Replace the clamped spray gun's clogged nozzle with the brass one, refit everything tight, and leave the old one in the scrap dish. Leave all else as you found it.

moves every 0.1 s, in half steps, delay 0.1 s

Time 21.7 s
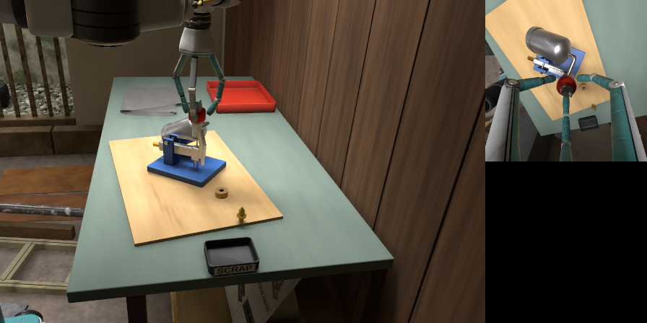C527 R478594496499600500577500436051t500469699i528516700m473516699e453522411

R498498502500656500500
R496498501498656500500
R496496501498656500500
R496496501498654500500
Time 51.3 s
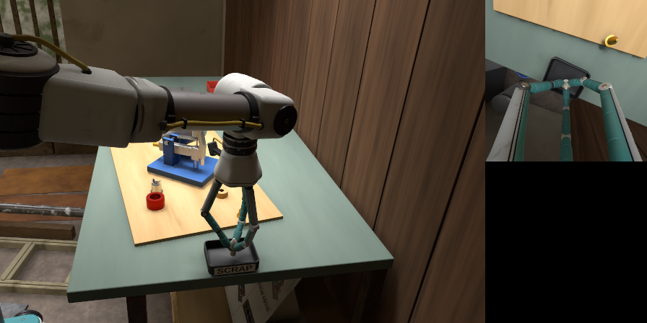C527 R505631417499600500599501514010t500489699i510505699m490506699e443536356

Rt500499500i501500500m499500500
Rt500499500i501501500m499501500
Rt500498500i502501500m498501500
Rt500497500i502501500m498501500
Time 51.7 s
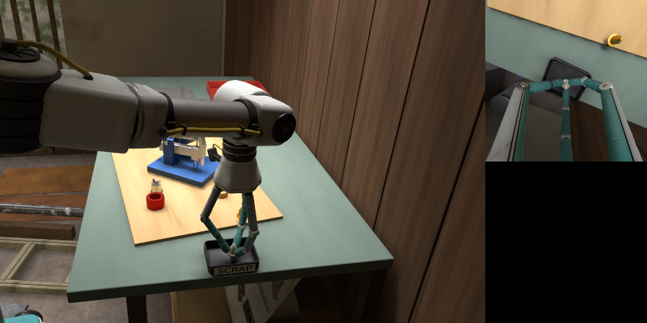C527 R505633417500600500599500514013t500488699i511506699m488507699e443537356

Rt500494500i505503500m495503500
Rt500494500i505503500
Ri504503500
Ri502502500
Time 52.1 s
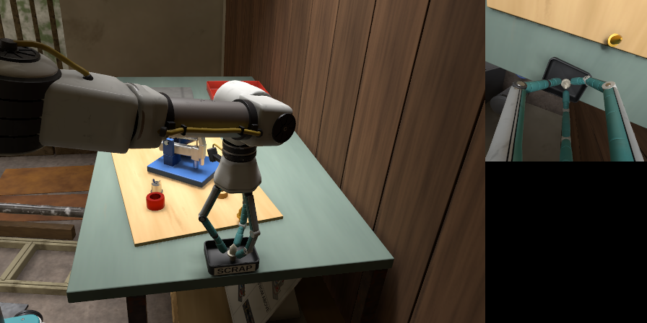C527 R505633417500600500599500514025t500481699i516509699m483509699e443538356

Ri501501500
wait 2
R498486500
R498470502
R497442504
R498420514t500499500
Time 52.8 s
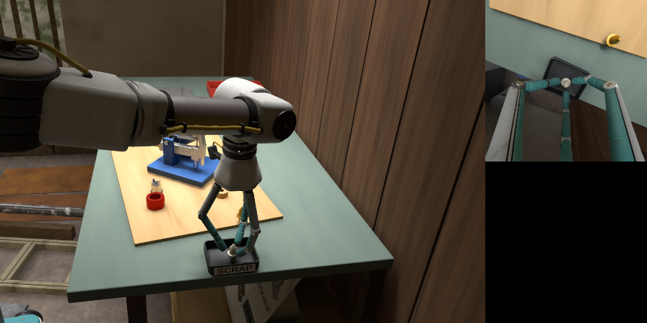C527 R505631417500600500599500514027t500480699i517510699m483510699e443537356

R502418547
R508430583
R513456616e538484588
R514480630
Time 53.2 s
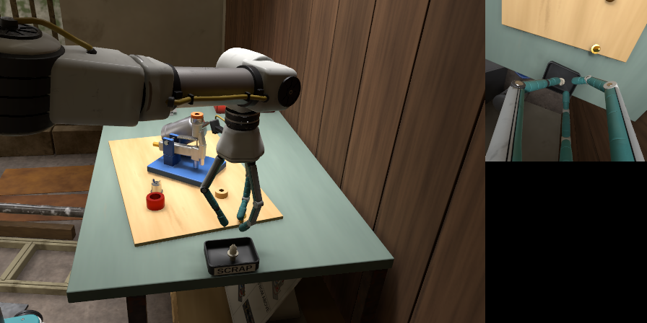C527 R506619424500600500599500514028t500479699i517510699m483510699e445533358

R512504630
R509524615
R506534584
R503536553
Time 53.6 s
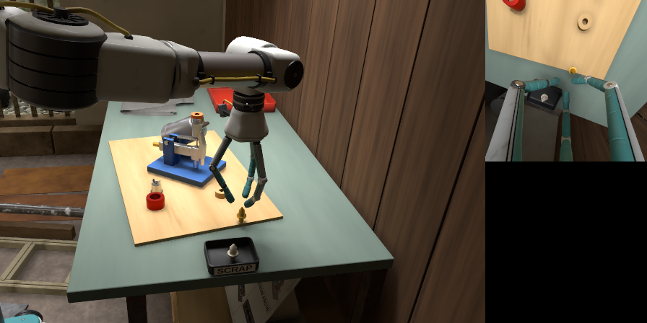C527 R508620443499600500599501513028t500479699i517510699m483510699e450533375

R500524526
hold
hold
hold
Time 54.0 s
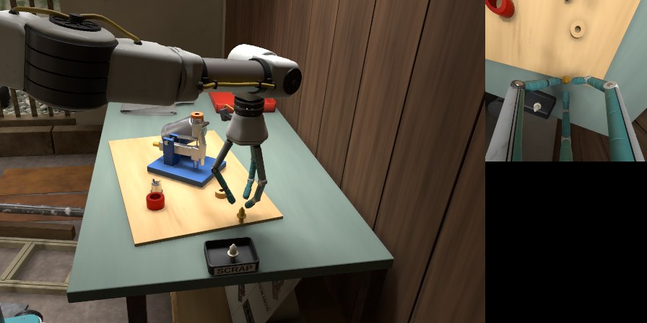C527 R509624448499600500599501513028t500479699i517510699m483510699e451535381

hold
R498512500
R498526500t500502500i498499500m501499500
R498538500i497498499m503499499
R498540502t500506499i492495498m508496498
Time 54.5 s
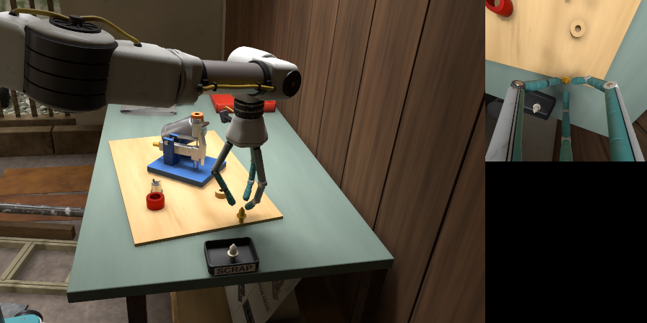C527 R509626448499600500599501514027t500480699i517510699m483510699e451536381

R498530502t500499500i500499500m500500501
Rt500503499i496498499m503498499
Rt500499501i504502502m497502502
Ri500500501m501500501
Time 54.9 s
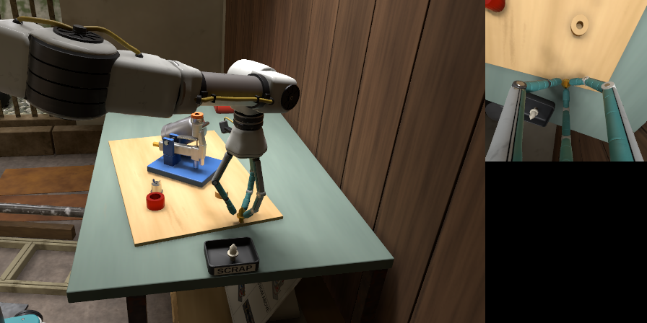C527 R509632448499600500599501514020t500482699i513507698m487508699e451539383

Rt500502501i498499501m502499501
Rt500504500i496498500m504497500
Rt500505500m503498500
Rt500502499i497498499m503498499
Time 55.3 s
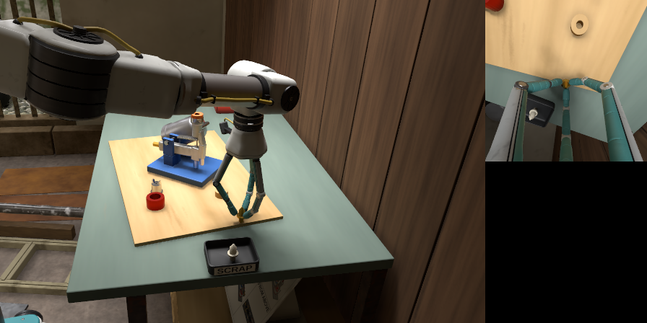C527 R509632448500600500599500514015t500485699i511506699m489507699e451539383

Rt500506498i492495497m508495497
Ri491495497m509495497
Rt500506498
Rm507496497
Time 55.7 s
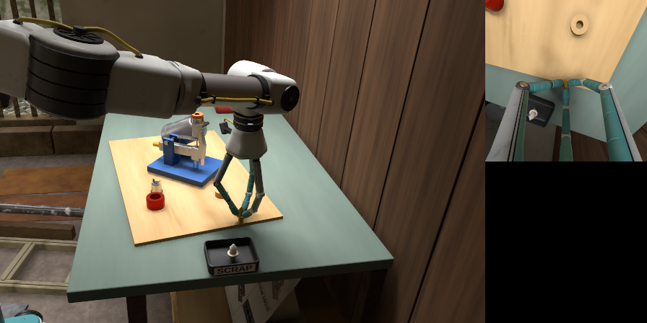C527 R509632448500600500599500514010t500488699i509505699m491505699e451539383

hold
hold
R496484501
R496466501
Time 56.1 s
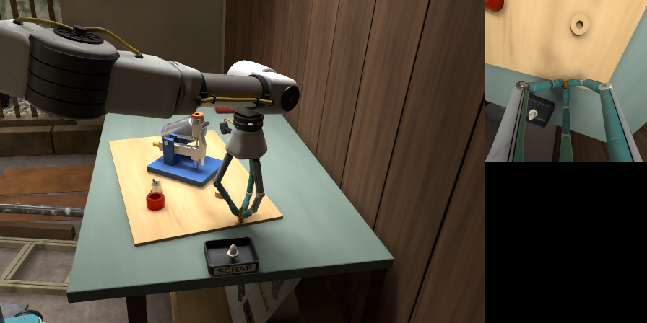C527 R509632448500600500599500514010t500488699i509505699m491505699e451539383

R498434502
R495404503
R492378511
R487366518
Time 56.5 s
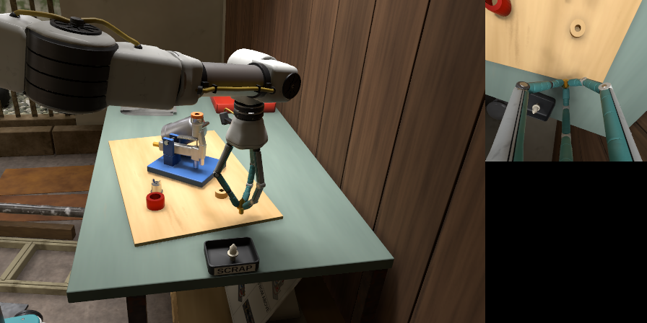C527 R509624448500600500599500514010t500488699i509505699m491505699e451535381

R478360531
R470362544
R462370558
R453380573
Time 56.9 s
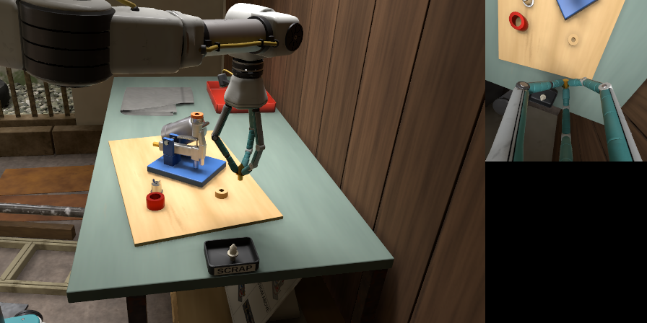C527 R507604451500600500599500513010t500488699i509505699m491505699e452526380

R445394586
R439406597
R433420606
R430434612
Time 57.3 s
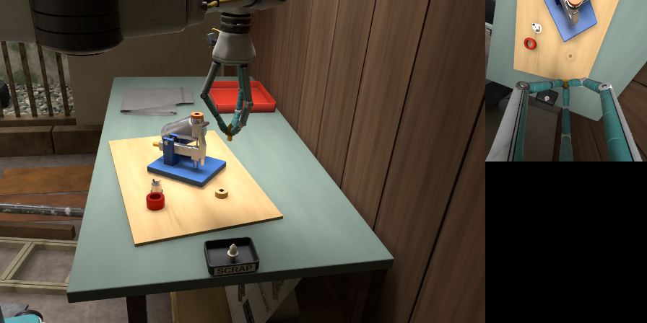C527 R499587463500600500599500513010t500488699i509505699m491505699e453518387

R425450617
R424464621
R425482619
R430498610
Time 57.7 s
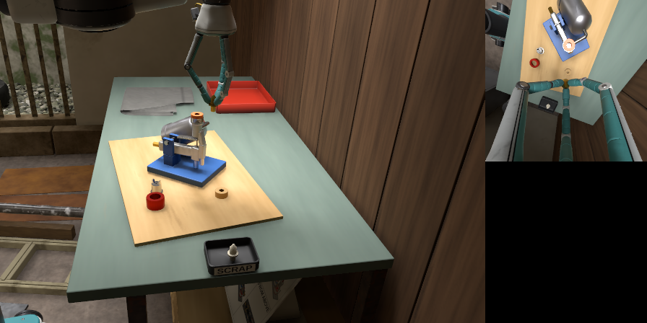C527 R488578481500600500599500513010t500488699i509505699m491505699e454514400

R448514580
R467522551
R482520523
hold
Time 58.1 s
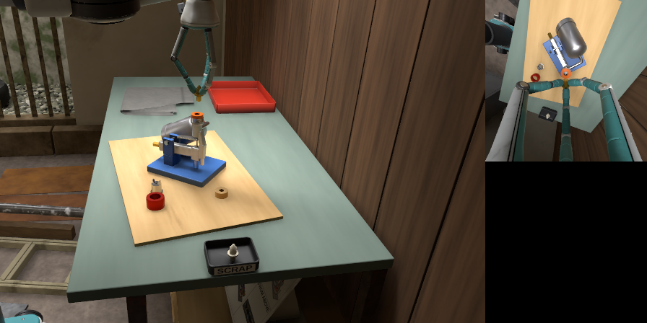C527 R480579495500600500599500513010t500488699i509505699m491505699e453514411

hold
R496500501
hold
R498498502
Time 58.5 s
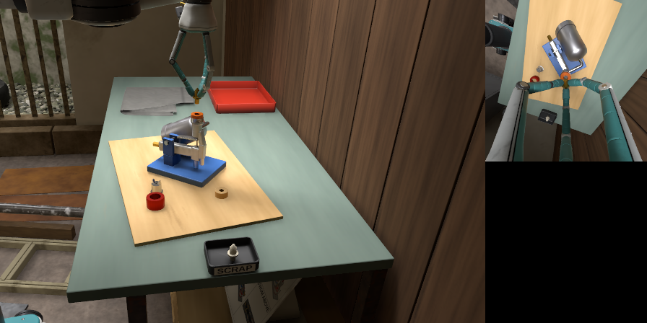C527 R479581496500600500599500514010t500488699i509505699m491505699e453515411

R498500502
R498508502t500504499i492495497m507495498
R498518502
R498528502
R498532502
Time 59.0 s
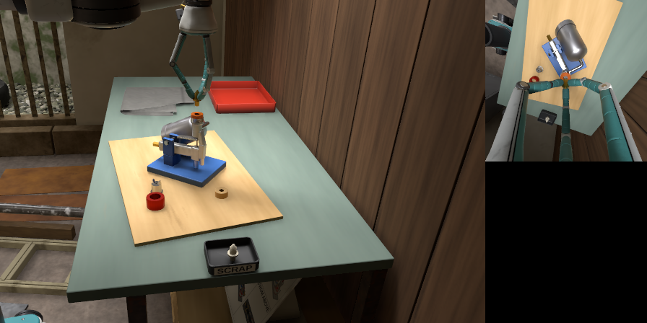C527 R479583496500600500599500513010t500487699i509505699m491505699e453516411

R498530502
R498526502
R498522502
R498518502
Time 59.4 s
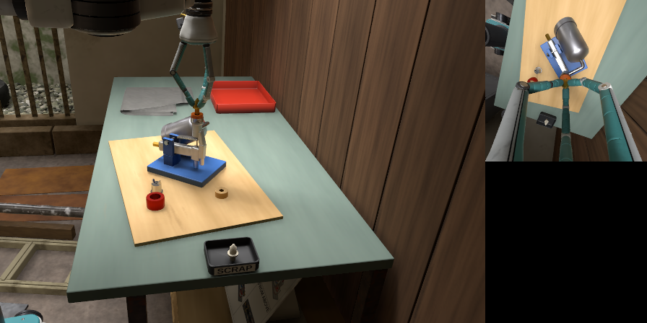C527 R479588496499600500599501514010t500487699i509505699m491505699e453518411

R498516502
R496516501
hold
hold
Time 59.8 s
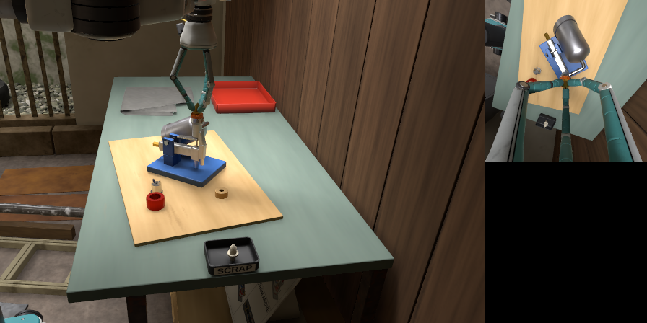C527 R479591496500600500599500514010t500487699i509505699m491505699e453520411

hold
hold
hold
Rt500503499i496498498m504498498
Rt500499500i500500501m500500501
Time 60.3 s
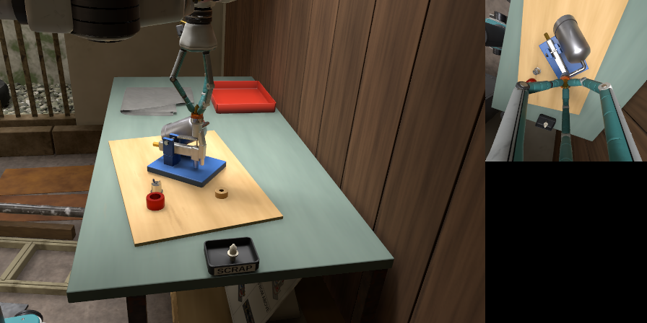C527 R479591496500600500599500514011t500487699i510505699m490505699e453520411

Ri501500500m499500500
Rt500498500i501501500m499501500
Rt500498500i502501499m498501499
Rt500497500i503502500m498502500
Rt500495500i506504500m493504500
Ri506504500
Ri504503500m496503500
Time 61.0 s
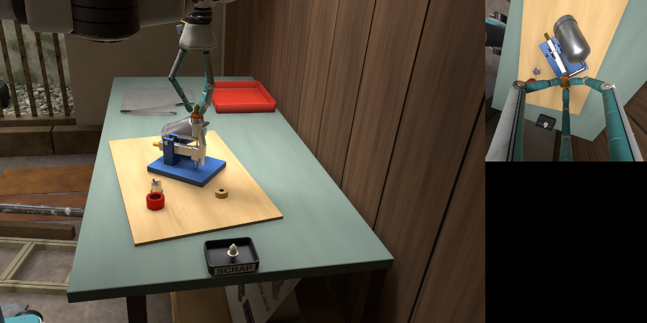C527 R479591496500600500599500514023t500481699i515508699m485508700e453520411

hold
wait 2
R498484500500498500500t500494500i506503500m495503500
R496468499500496500500
R487444492500492500500
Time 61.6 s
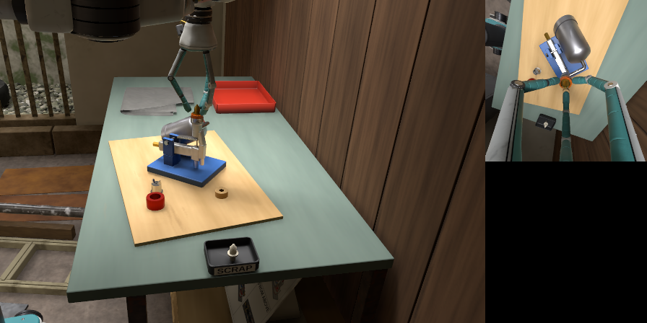C527 R479590496499600500599501514034t500477699i520511699m480511700e453520411

R473430479500488500500
R449448455500484500500
R424482432500482500500
R414530420500480500500
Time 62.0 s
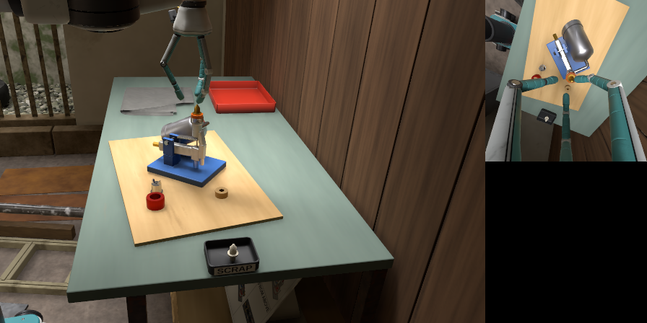C527 R475582492500600500598500520040t500474699i523513699m478513700e453516407

R414566422498478500500
R424598432498478500500
R434616446498478502500
R448628459500478502500
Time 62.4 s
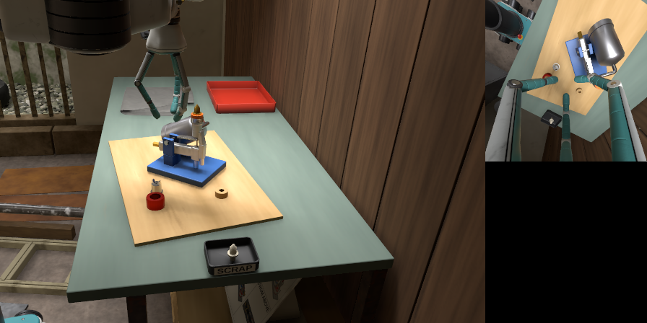C527 R463592480501600500595499531040t500474699i523513699m478513700e454521393

R461636469500480502500
R473636479500480500500
R482630487500482500500
R487604494500486500500
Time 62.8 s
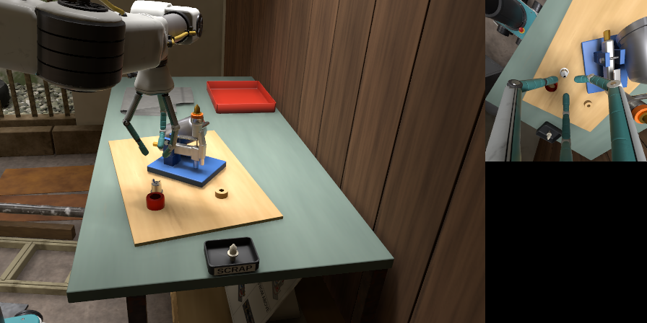C527 R457613475500600500591500542040t500474699i523513699m478513700e453531387

R492576497500490500500
R494544499
hold
hold
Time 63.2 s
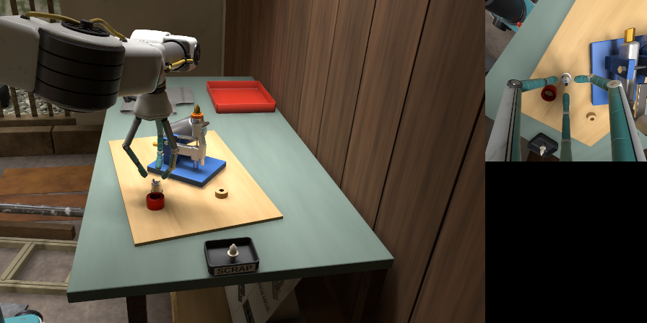C527 R456625474500600500589500547040t500474699i523513699m478513700e451538387

hold
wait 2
R500506502
R500514502t500502500i498499500m502499500
R500530502i496498500m505497499
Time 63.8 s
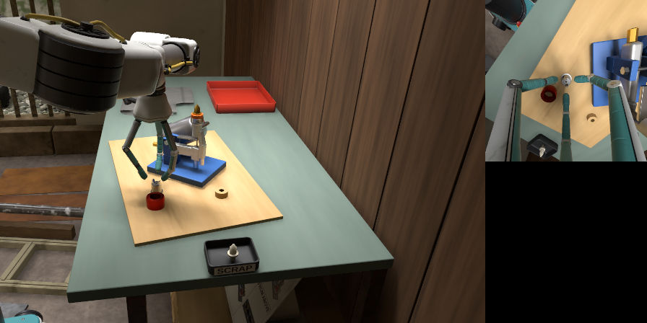C527 R456626474500600500588500547040t500474699i523513699m478513700e451538387

R498540502t500507498i491495497m510494497
R498540502t500501500i499500500m501499500
R498532500t500499501m497502501
R498520502
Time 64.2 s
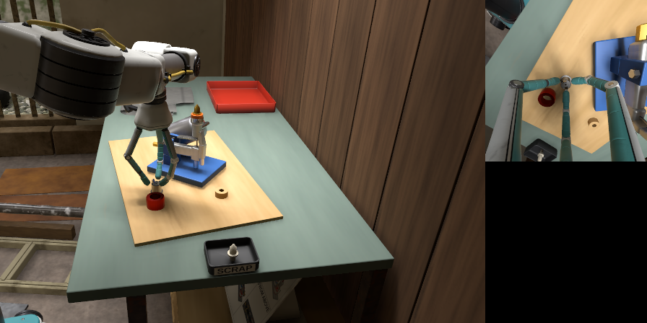C527 R456632474500600500588500547026t500479698i517509698m485509698e451541388

hold
R498502502
Rt500503500i499499500m502499500
Rt500505500i497498500m504498500
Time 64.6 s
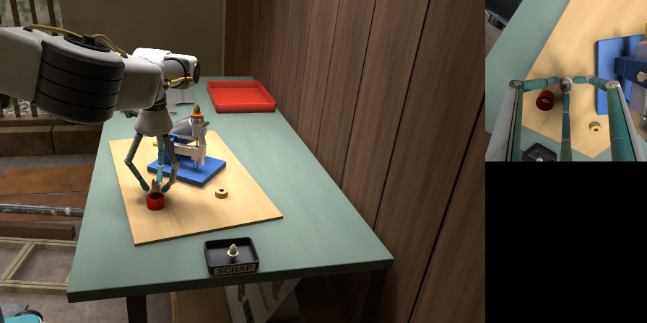C527 R456634474500600500588500547035t500476700i520512699m480512699e450542388

Rt500505500
Rt500505500i497498500m504498500
Rt500504500i497498500m504498500
Ri497498500m503498500
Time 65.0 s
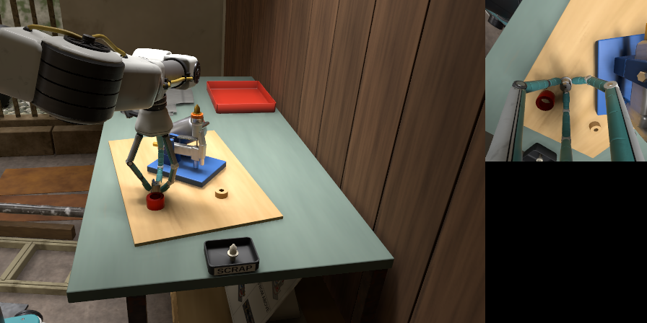C527 R456634474500600500588500547025t500482700i517510699m484510699e450542388

Rt500502499i499500500
Rt500506498i495497498m506496497
Rt500508497i492495497m509494496
Ri492495497m509494496
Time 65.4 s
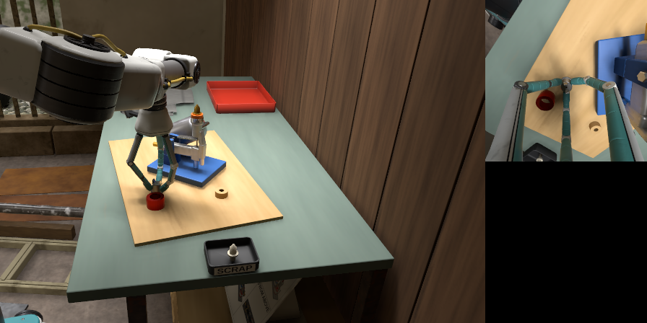C527 R456634474500600500588500547021t500484699i515509699m486509699e450542388

Rt500507498i491495497m509494497
hold
hold
R498484502
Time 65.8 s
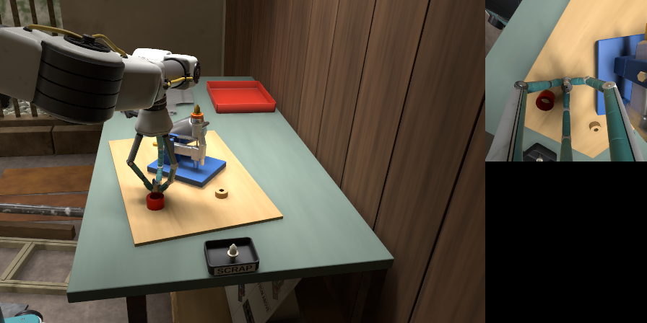C527 R456634474500600500588500547019t500485699i515508699m487509699e450542388

R498464502
R498428502
R499396504
R503368507e513432494
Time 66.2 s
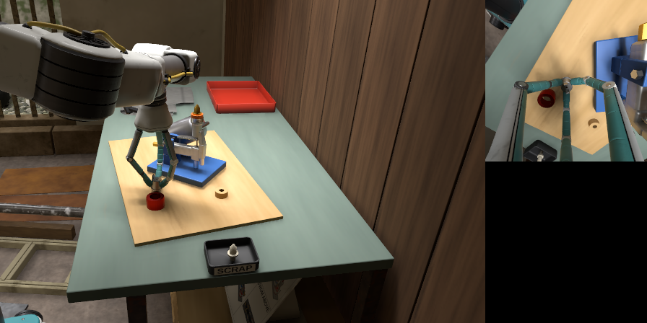C527 R456630474500600500588500547019t500485699i515508699m487509699e451540387

R507354509
R513348517
R520348524
R529352533
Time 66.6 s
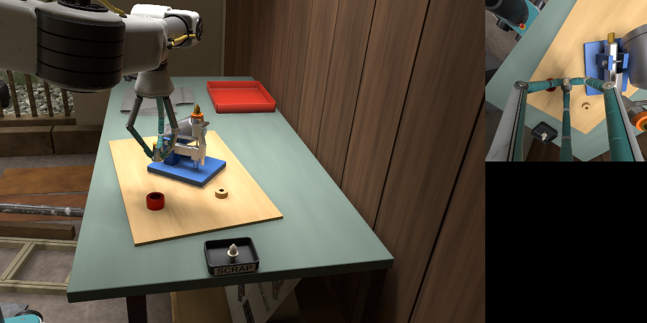C527 R458609476500600500588500547019t500485699i515508699m487509699e453530387

R541358544t500508498i490495497m510493497
R555370556t500509497i488494496m511492496
R569388571t500510497i487493495m513491495
R580420581
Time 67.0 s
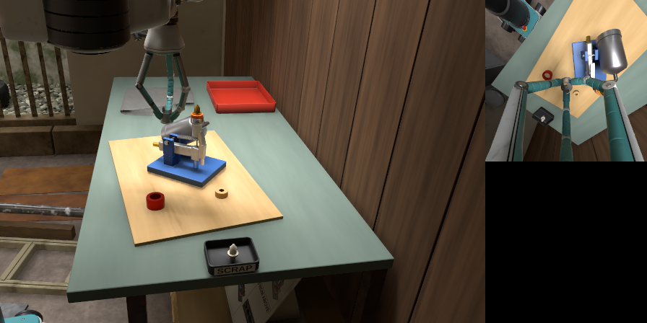C527 R464587482500600500588500547019t500485699i514508699m487508699e454519394

R581452585
R564488566t500506499i492496498m509494497
R541512544t500507498i492495497
R519518521t500508498i490494497m511493496
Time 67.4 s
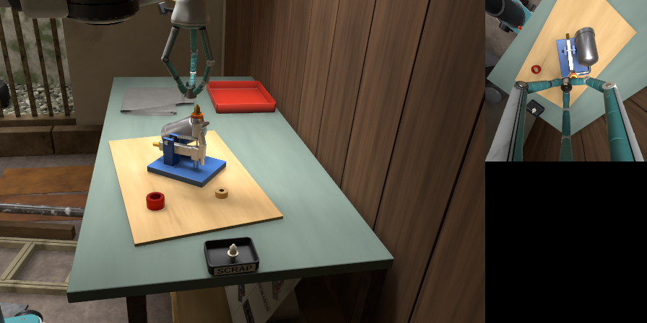C527 R476578494499600500588501547019t500485699i514508698m486508699e453513409

Rt500507498i492495497m509494497
hold
hold
hold
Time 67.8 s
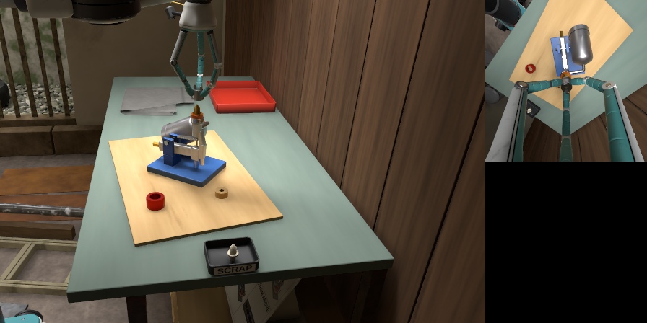C527 R479580496500600500588501547019t500485699i514508699m486508699e453514411

hold
R496510499
R494524499
R494534499
R496538499
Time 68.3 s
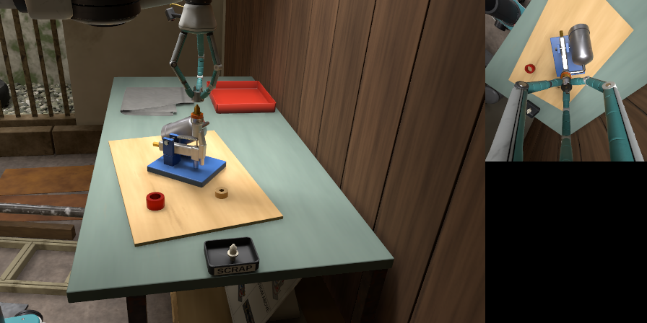C527 R479582496500600500588500547019t500485699i514508699m486508699e453515411

R496534501
R496530501
R496520501
hold
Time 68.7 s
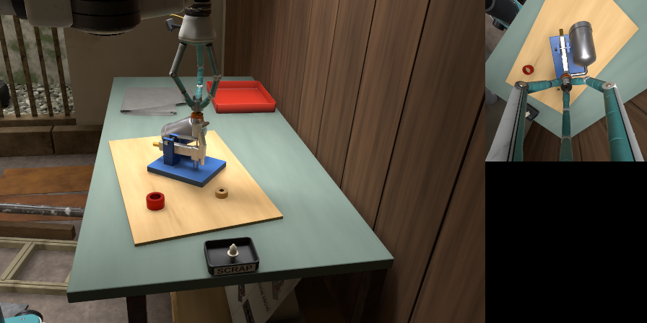C527 R479588496500600500588500547019t500485699i514508699m486508699e453518411

hold
hold
hold
hold
hold
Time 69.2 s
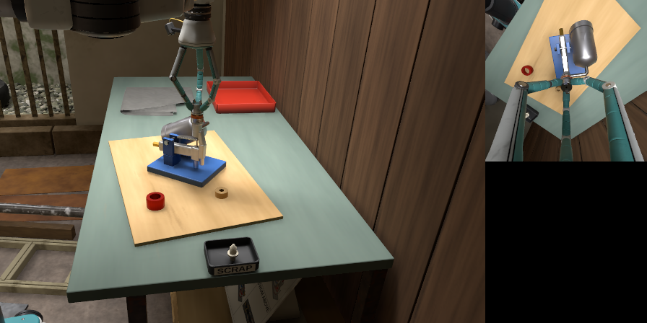C527 R478589496500600500588500547020t500485699i515508699m486508699e453519411

hold
Rt500503499i496498499m505497498
Rt500500499i500500501m500500501
Rt500499500i501500500m499500500
Rt500498500i501501500m498501500
Rt500498500i502501499m498501499
Rt500497500i502501500m498501500
Rt500491500i508504500m493504500
Ri506504500m493504500
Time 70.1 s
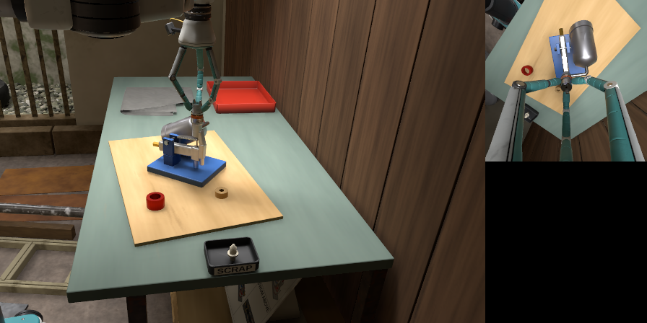C527 R478589496500600500588500547026t500481699i517510699m483510699e453519411

Rt500494500i505503500
hold
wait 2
R498484502t500494500i506503500m494503500
R496468499t500493500i506504500
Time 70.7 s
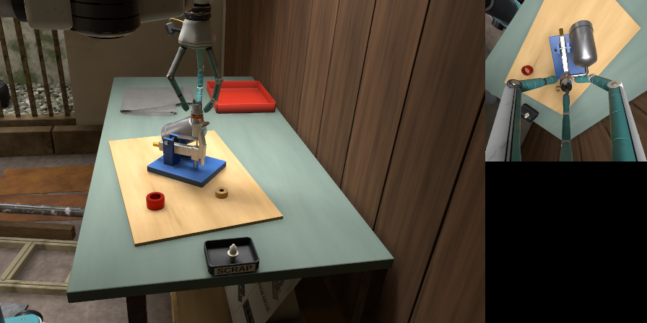C527 R478589496500600500588500547041t500473699i523513699m477514699e453519411

R494444487t500494500
R487434467m498501500
R479458433
R474496402
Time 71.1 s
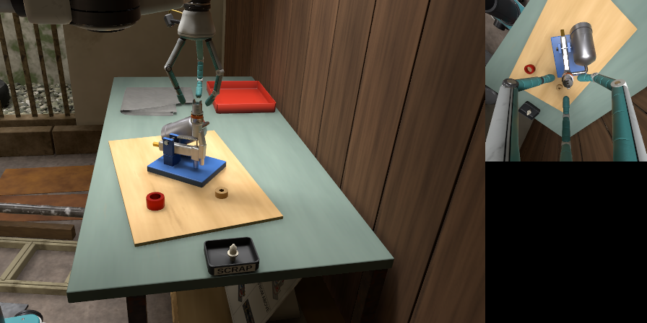C527 R478583494500600500588500547055t500466699i529517699m471517699e453516409

R470544389
R472578392
R473604410
R476622427
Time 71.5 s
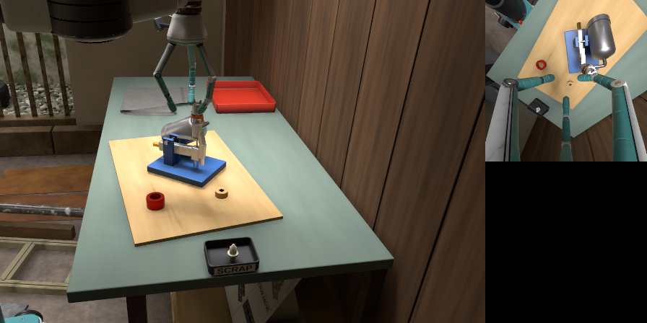C527 R475586479500600500588500547055t500466699i529517699m471517699e454518392

R481634446
R485640459
R489640472
R491632480
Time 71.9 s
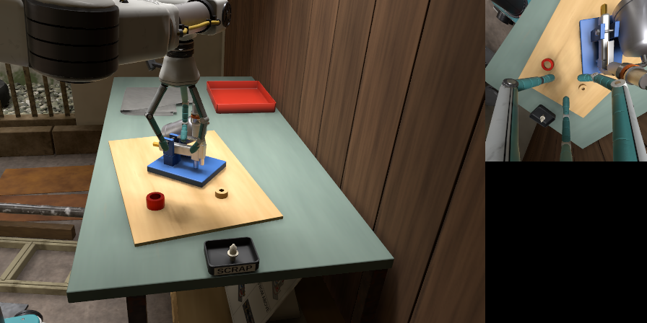C527 R472606469500600500588500547055t500466699i529517699m471517699e452528382

R494608489
R495578495
R496546499
hold
